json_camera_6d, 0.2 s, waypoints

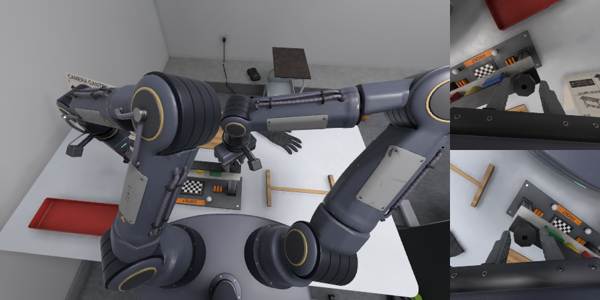R 28 46 577, 0 53 85, -83 47 -29, 45. L -320 16 594, 0 53 85, -82 -49 30, 45. Base. Head 0 58. Camera 788, 0 -53 -85
{"right": {"position": [0.028, 0.046, 0.577], "rotation": [0.551, 0.708, -0.442, -0.835, 0.468, -0.290], "gripper": 0.045}, "left": {"position": [-0.320, 0.016, 0.594], "rotation": [-0.573, 0.693, -0.437, -0.819, -0.486, 0.305], "gripper": 0.045}, "base": [0.000, 0.000, 0.000], "head": [0.002, 1.011]}

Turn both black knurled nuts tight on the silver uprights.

{"right": {"position": [0.028, 0.046, 0.577], "rotation": [0.549, 0.709, -0.443, -0.836, 0.466, -0.289], "gripper": 0.045}, "left": {"position": [-0.320, 0.016, 0.594], "rotation": [-0.576, 0.693, -0.433, -0.818, -0.489, 0.304], "gripper": 0.045}, "base": [0.000, 0.000, 0.000], "head": [0.002, 1.009]}
